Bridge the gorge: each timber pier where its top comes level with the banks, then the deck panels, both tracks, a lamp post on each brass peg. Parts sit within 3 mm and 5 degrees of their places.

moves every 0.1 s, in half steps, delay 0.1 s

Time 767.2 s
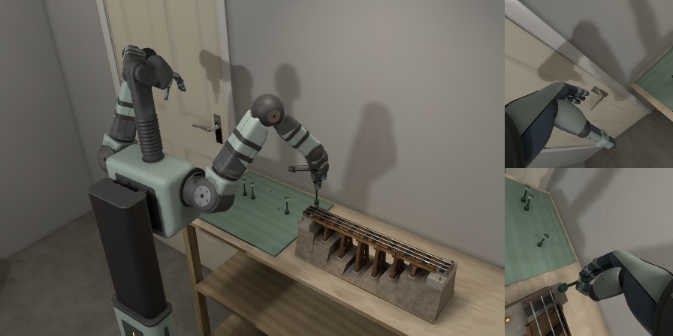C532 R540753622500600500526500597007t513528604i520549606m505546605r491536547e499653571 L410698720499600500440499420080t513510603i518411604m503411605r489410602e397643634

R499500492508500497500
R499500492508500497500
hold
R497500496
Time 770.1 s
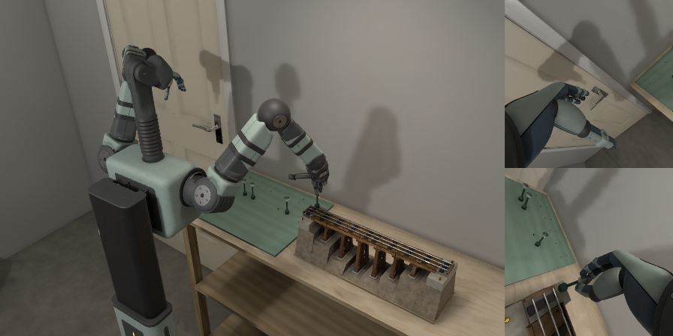C532 R541757621502600506525493597011t513526604i520551605m505547605r491536547e503656569 L410698720499600500440499420080t513510603i518411604m503411605r489410602e397643634

Rt500489500i500511500m500514500r500498505
Rt500492500r500498506
Rt500497500r500499505
Rm501502500
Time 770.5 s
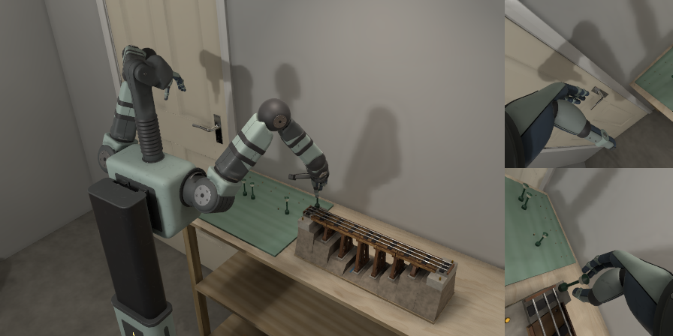C532 R541757621502600506525493596032t512516604i520561605m505561605r491534552e503656569 L410698720499600500440499420080t513510603i518411604m503411605r489410602e397643634

R498490498
R498470498r500500501
R491450507
R472444528500496500500
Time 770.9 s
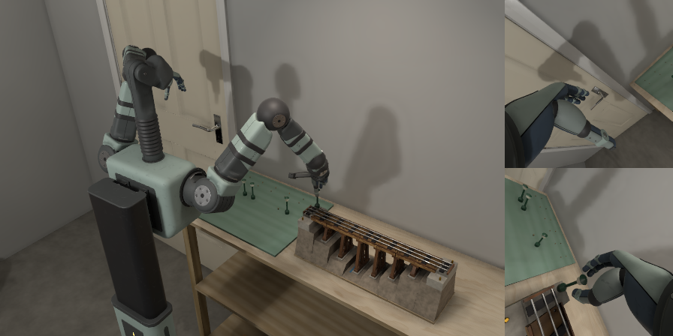C532 R541754621502600506525493596034t512516604i520563605m506563605r491534555e502654568 L410698720499600500440499420080t513510603i518411604m503411605r489410602e397643634

R450458549500490500500
R436494565498488500500
R430524576498488500500
R426540579498488500500
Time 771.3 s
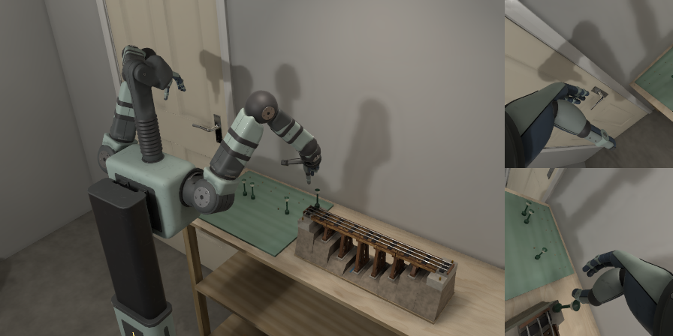C532 R532747630501600506520494598034t512516604i520563605m506563605r491534555e494650572 L409698719499600500440499420080t513510603i518411604m503411605r489410602e397643634

R428540579500488500500
R427536575500488500500
R427536575498488500500
R425536575498486500500
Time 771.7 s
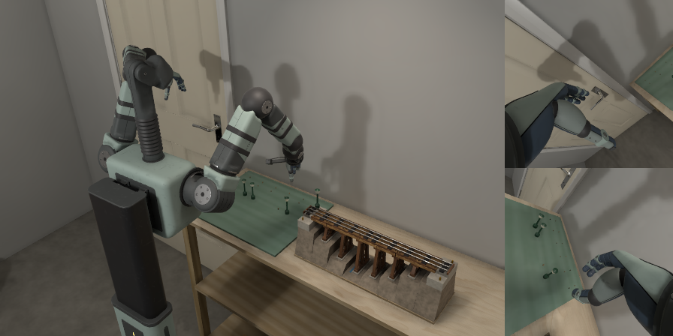C532 R518756648500600505511495599034t512516604i520563605m506563605r491534555e491654587 L410698720499600500440499420080t513510603i518411604m503411605r489410602e397643634

R428538577500486500500
R428538577500488500500
R430538576500488500500
R430536576498488500500
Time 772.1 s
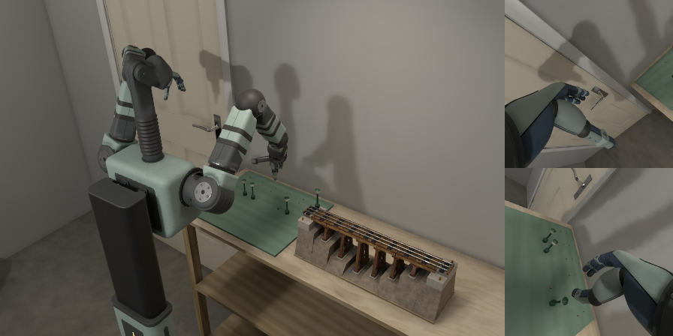C532 R502764664500600503502497600034t512516604i520563605m506563605r491534555e486661601 L409698720499600500440499420080t513510603i518411604m503411605r489410602e397643634

R429536574498488500500
R427538575500488498500e479552551
R427538575500486498500e490558546
R430538576500486500500e503566540
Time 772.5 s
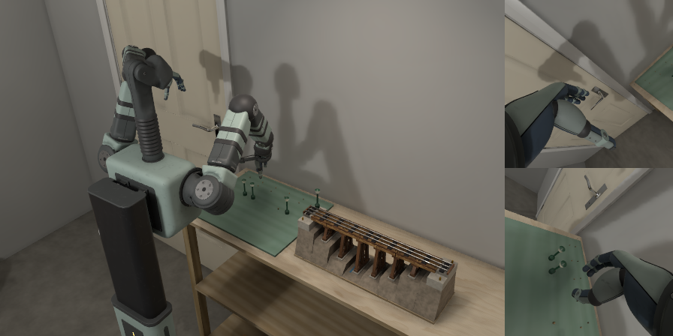C532 R487773681499600501493498600034t512516604i520563605m506563605r491534555e480670613 L409698720499600500440499420080t513510603i518411604m503411605r489410602e397643634

R435538571500488500500e505570536
R447534558500492500500e502566530
R459528540500494500500e501556522
R480520519e502538514
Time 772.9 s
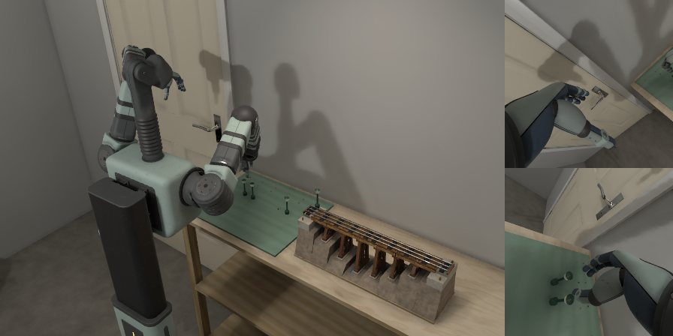C532 R474781696499600500484499599034t512516604i520563605m506563605r491534555e481684620 L409698720499600500440499420080t513510603i518411604m503411605r489410602e397643634

R493516505e501524508
R500510498e501516506
Re503510504
R502500498
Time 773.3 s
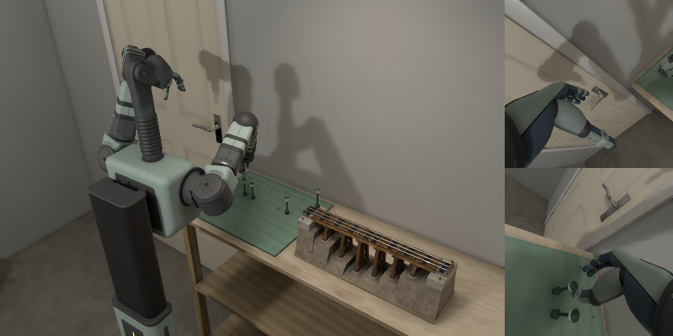C532 R471785699499600501483499598034t512516604i520563605m506563605r491534555e481689622 L409698720499600500440499420080t513510603i518411604m503411605r489410602e397643634

R502500498
hold
hold
hold
hold
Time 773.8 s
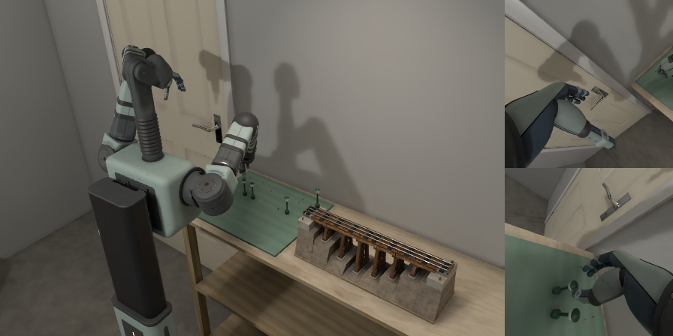C532 R471785700499600501483499598034t512516604i520563605m506563605r491534555e481689622 L409698720499600500440499420080t513510603i518411604m503411605r489410602e397643634

R501498494
R503498494
hold
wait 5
R499510496498500498500t500503500i500496500m500497500
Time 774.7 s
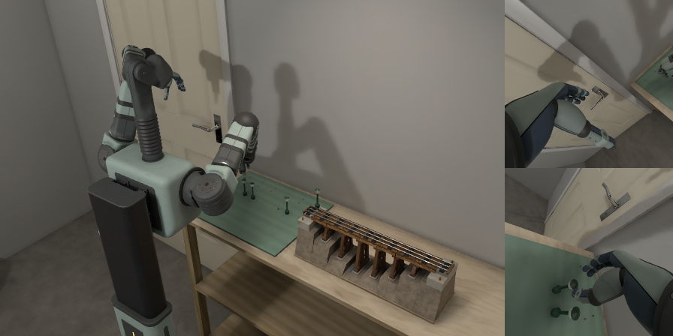C532 R471785699499600501483499598034t512516604i520563605m506563605r491534555e481689622 L409698720499600500440499420080t513510603i518411604m503411605r489410602e397643634

R501524496t500505500i500495500m500495500
R501530496i500495500
R501528496t500504500i500495500m500495500e511530505
R499518496t500504500i500495500m500495500e516524500
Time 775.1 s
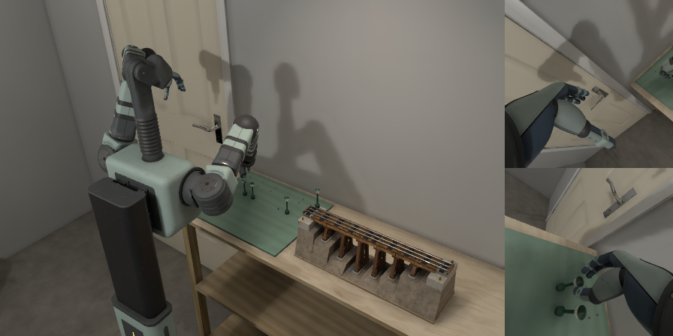C532 R471790699500600500483500598025t513520604i520558605m506558605r491534555e481692623 L409698720499600500440499420080t513510603i518411604m503411605r489410602e397643634

R499510496i500495500m500495500e512518500
Rt500504500i500494500m500495500
R499500496t500504500i500494500m500495500
Rt500504500i500494500m500495500
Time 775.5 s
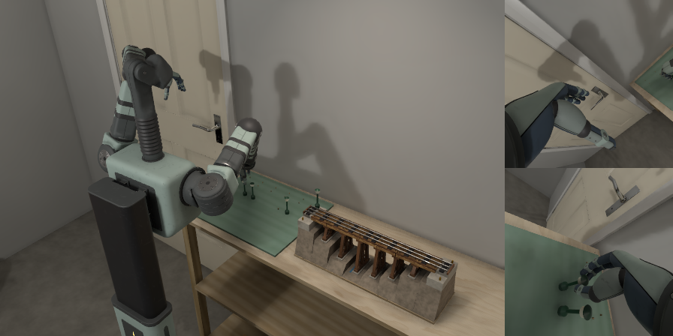C532 R471793699500600500483500598015t513524604i520551606m506552605r491534555e483695623 L409698720499600500440499420080t513510603i518411604m503411605r489410602e397643634

Rt500504500i500494500m500495500
Rt500499500i500499499m500495500
Rm500495500
Rt501506499i499496499m499499499
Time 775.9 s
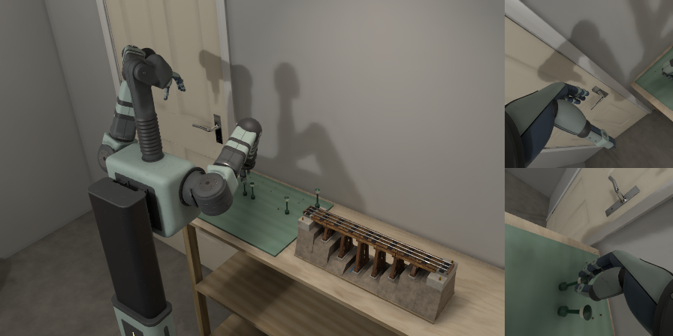C532 R471793699500600500483500598010t512524605i520548606m506547606r491534555e483695623 L409698720499600500440499420080t513510603i518411604m503411605r489410602e397643634

Rt501513497i499493499m499498498r500500498
Rt501509498i499495499m500500499
Rt500508498i499494498m500498499r500500497
Rt501508498
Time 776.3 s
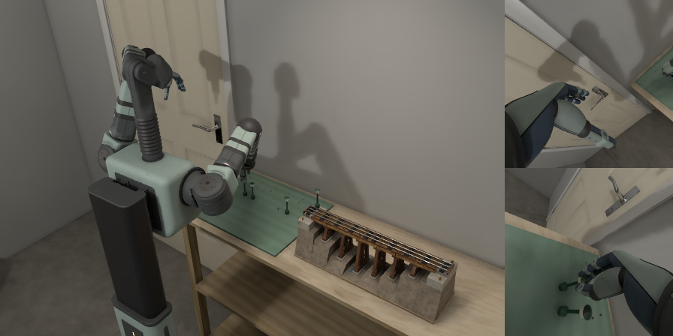C532 R471793699500600500483500598008t513526605i520547606m505547605r491534553e483695623 L409698720499600500440499420080t513510603i518411604m503411605r489410602e397643634

Rt501509497i499493497m500497498r500500498
Rt501510497r500500498
Rr500500498
Rt502510497i498494498r500500498
